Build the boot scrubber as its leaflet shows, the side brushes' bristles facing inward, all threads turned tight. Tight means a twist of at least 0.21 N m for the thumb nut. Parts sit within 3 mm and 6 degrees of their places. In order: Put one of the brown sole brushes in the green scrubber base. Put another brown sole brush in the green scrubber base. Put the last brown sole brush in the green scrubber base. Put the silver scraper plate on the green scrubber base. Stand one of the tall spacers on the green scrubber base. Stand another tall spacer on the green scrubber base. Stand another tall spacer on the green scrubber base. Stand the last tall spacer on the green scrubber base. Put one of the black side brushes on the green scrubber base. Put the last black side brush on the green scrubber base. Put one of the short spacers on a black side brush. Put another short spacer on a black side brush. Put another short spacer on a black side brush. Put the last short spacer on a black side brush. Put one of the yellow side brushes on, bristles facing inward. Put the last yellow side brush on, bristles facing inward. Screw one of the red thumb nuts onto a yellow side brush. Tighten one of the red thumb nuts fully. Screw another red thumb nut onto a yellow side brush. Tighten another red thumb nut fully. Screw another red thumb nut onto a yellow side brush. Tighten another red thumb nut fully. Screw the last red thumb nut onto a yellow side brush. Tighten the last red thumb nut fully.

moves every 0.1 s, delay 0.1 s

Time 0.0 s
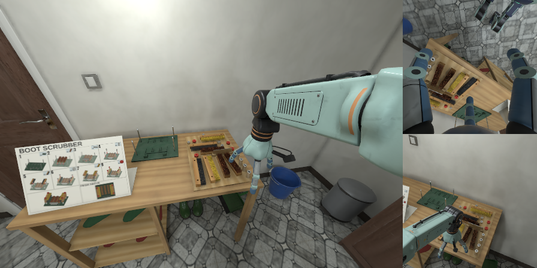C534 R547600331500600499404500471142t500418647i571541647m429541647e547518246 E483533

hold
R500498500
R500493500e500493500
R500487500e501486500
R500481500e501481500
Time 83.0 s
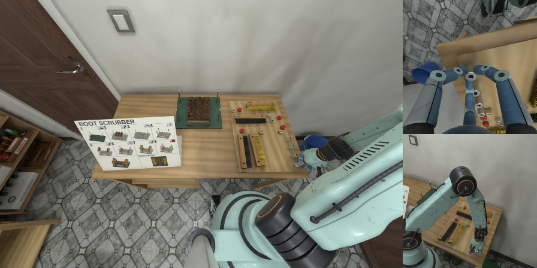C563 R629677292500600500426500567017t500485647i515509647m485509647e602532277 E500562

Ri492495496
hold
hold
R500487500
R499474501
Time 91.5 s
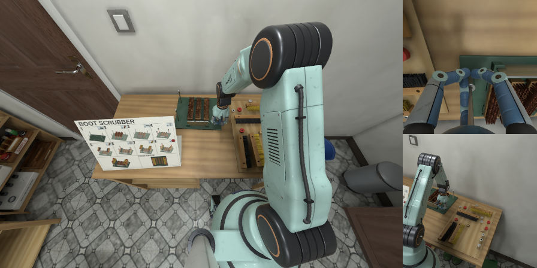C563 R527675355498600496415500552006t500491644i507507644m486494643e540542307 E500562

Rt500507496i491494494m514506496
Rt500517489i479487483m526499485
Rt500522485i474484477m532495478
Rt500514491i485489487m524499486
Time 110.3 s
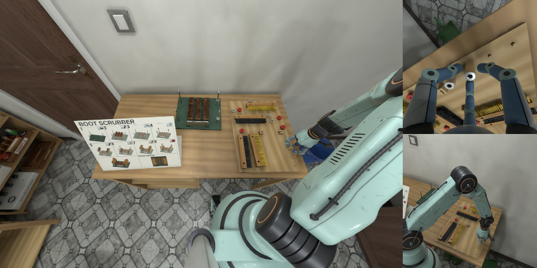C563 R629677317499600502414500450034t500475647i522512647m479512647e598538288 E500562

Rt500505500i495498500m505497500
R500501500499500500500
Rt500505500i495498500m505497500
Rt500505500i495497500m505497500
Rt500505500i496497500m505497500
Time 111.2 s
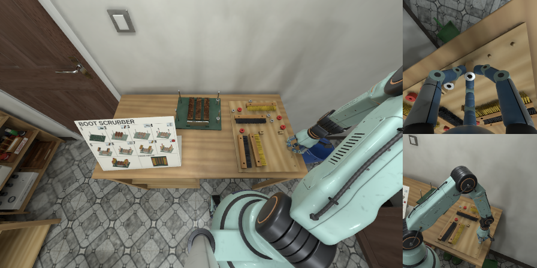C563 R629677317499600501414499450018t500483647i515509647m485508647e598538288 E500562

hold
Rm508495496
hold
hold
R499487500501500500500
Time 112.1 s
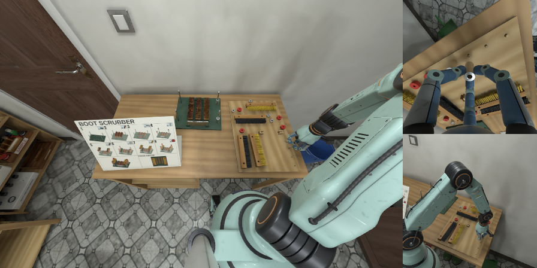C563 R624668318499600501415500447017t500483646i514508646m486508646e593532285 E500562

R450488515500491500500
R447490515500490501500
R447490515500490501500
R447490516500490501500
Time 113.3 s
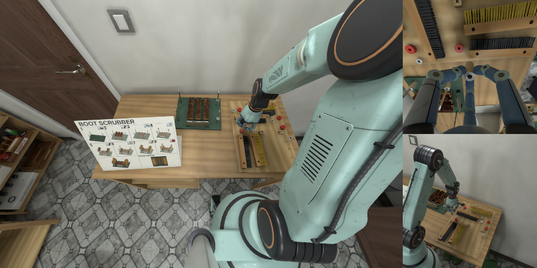C563 R556653338499600501445500416017t500483646i514508646m486508646e556521285 E500562

R447490515500490501500
R447490516500490501500
R447490516500491501500
R447490516500491501500
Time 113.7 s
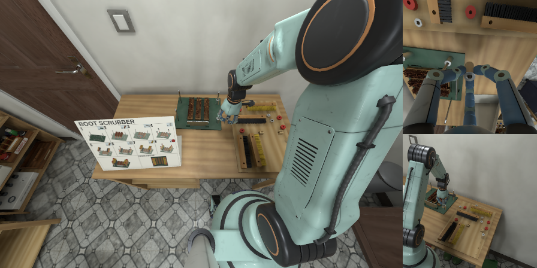C563 R533649345499600500459500409017t500483646i514508646m486508646e546522286 E500562

R448490515500490501500
R448489515500490501500
R448489515500490501500
R449490515500491501500
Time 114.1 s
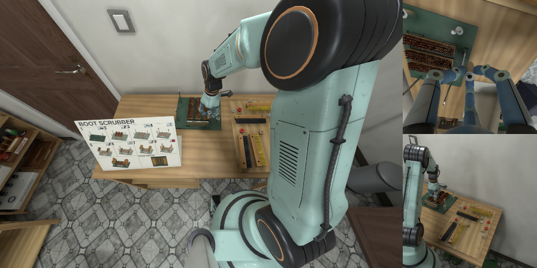C563 R509644352499600500473500404017t500483646i514508646m486508646e537526289 E500562

R448491515500491501500
R448490515500490501500
R448490515500490501500
R449490515501491501500
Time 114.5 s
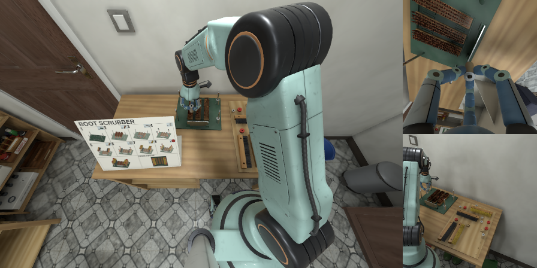C563 R486640359498600499487499401017t500483646i514508646m486508646e526532293 E500562

R451491514501492500500
R460493511500493500500
R473495508500495501500
R487497504
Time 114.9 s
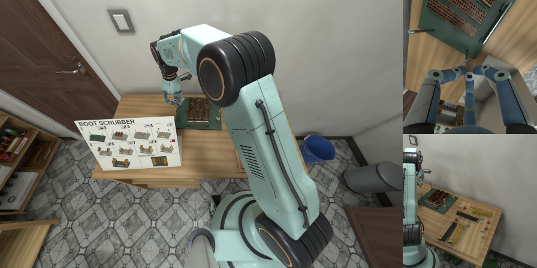C563 R467636364499600499499499400016t500483646i514508646m486508646e516542297 E500562

hold
hold
hold
hold
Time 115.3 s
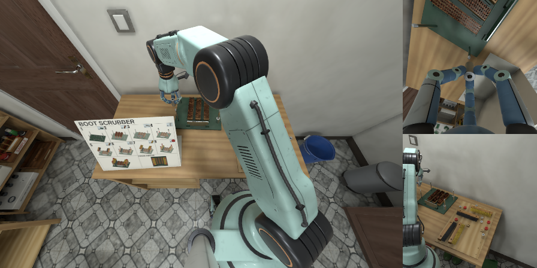C563 R465636365498600500500500400016t500483646i514508646m486508646e514544298 E500562

R500509501500499499500
R500517502500499498500
R500519503500500497500
R500515502
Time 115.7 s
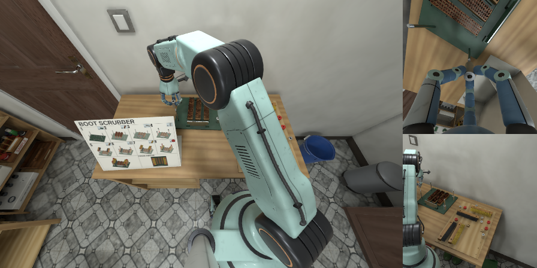C563 R465641365500600499500499400016t500483646i514508646m486508646e513546299 E500562

R500512500
R501508500
R501507500
R500506500
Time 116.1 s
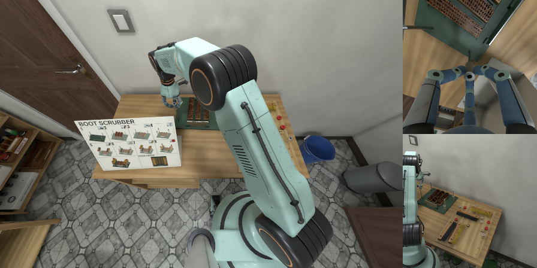C563 R465646366501600499500499400016t500483646i514508646m486508646e511549300 E500562

hold
R500501500
hold
hold
R500511500
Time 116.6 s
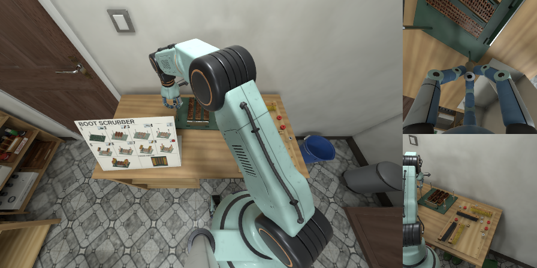C563 R465647366501600500500500400016t500483646i514508646m486508646e511550301 E500562

R500522500
R500529500
R500530500t500506498i492495495m507495497
R500532500
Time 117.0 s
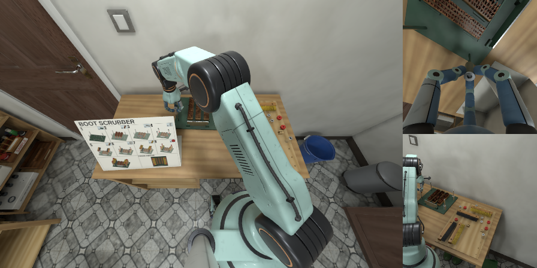C563 R465657366501600499500499400016t500483646i514508646m486508646e510553302 E500562

R500532500
R500530501
R500529500
R500522500
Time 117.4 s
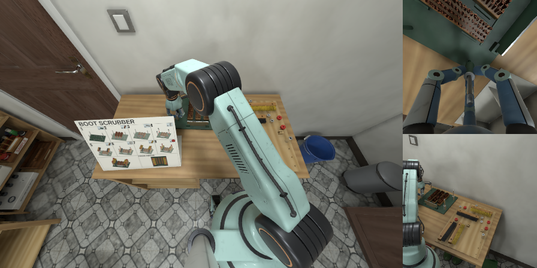C563 R465670366501600499500499400017t500483646i514508646m486507647e508561306 E500562

R500514500
R500507500
hold
hold
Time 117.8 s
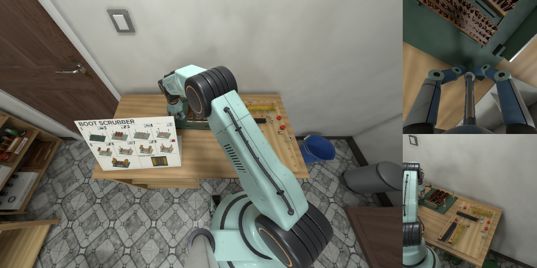C563 R465676366501600499500499400016t500483646i514508646m486508647e507565307 E500562

Rt500505498i494496497m506496497
Rt500502499i498499499m502499499
Rt500499500i501501500m499501500
Rt500497500i503501500m497502500
Rt500495500i504502500m496502500
Rt500495500i505503500m495503500
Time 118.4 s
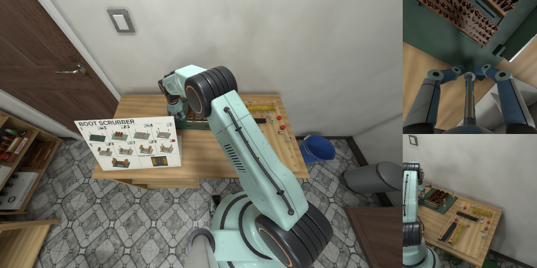C563 R465676366501600499500499400020t500482646i515509646m484509647e507565307 E500562

Ri503502500
Rm498501500
R500499500
R500494500i500500501
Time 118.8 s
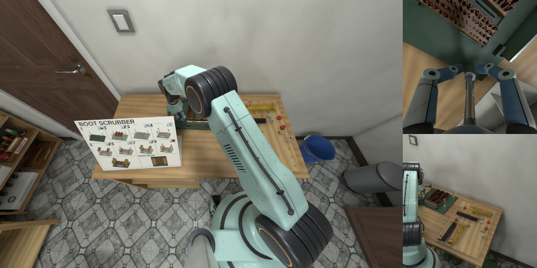C563 R465676366501600499500499400030t500477646i520511646m480511647e507565307 E500562

R500488500
R500486500
R500488500
R500493500
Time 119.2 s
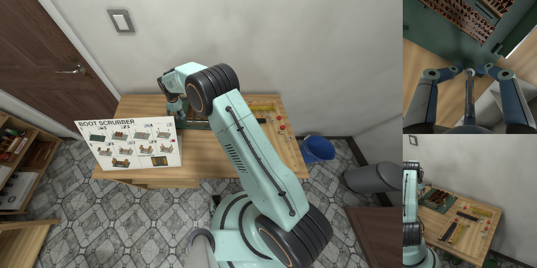C563 R465672366501600500500500400030t500477646i520512647m480511647e508562306 E500562

hold
hold
Rt500505500i495497500m505497500
hold
Rt500505500i495497499m505497499
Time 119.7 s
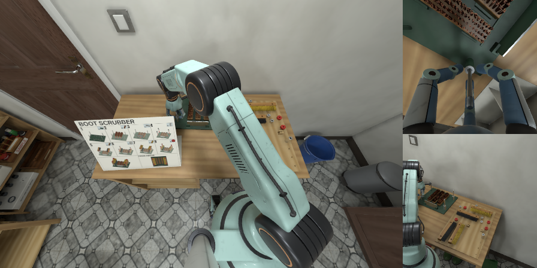C563 R465670366501600499500499400028t500478646i519511647m481511647e508561306 E500562

Rt500505500i495497499m505497499
Rt500505500i495497500m505498500
Rt500505500m504498500
Rt500505500i496497500m504498500
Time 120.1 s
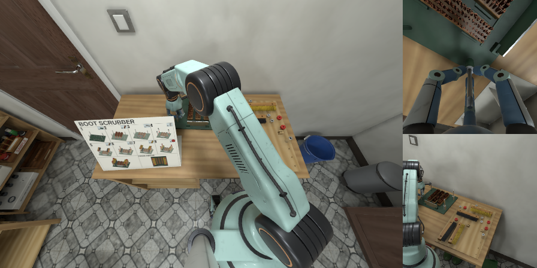C563 R465670366501600499500499400014t500485647i512507647m487507646e508561306 E500562

Rt500505500i495497500m504497500
Rt500505500i495497500m504498500
Rt500501499i498499499m501499499
Rt500511494i486492490m514492491
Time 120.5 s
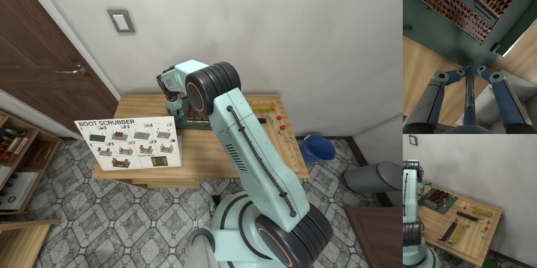C563 R465670366501600500500500400005t500490647i509505648m490506647e508561306 E500562

Rt500521486i474485478m527485479
Rt500528480i467481468m533481469
R500499497i468481470
R501499494t500526481m532482470
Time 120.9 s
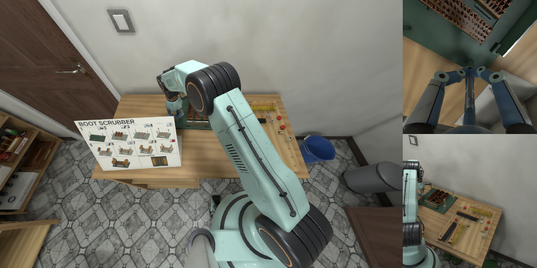C563 R466670365501600499500499400001t500492646i507504646m491504646e508561306 E500562

R501499491i469482471
R501499489i470483472m533483471
R502499488i470485473m532484472
R502499487i471487475m525482477
